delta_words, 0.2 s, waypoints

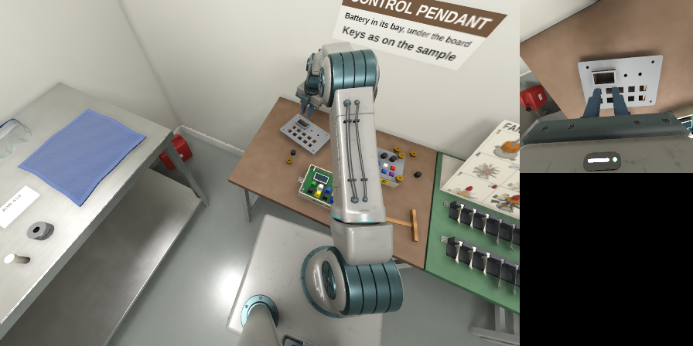R 201 678 661, 0 100 0, 73 0 -69, 20. Base. Camera 785, 0 88 47, 100 0 0

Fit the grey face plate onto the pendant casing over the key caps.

R right 1 away 7 tipaway 0 B500500500
